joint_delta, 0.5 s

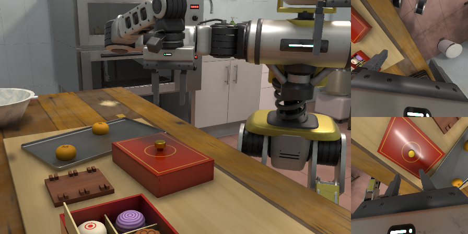R joints 93 72 -72 123 -78 106 43, 341 -295 178, 0 0 -100, 16 -99 0, 50. L joints 125 23 -92 89 122 -102 69, 398 68 312, 0 0 -100, 0 100 0, 110. Torso joints 336. Base. Camera 1115 -53 386, -92 -27 -30, -28 96 1

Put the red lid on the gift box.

done
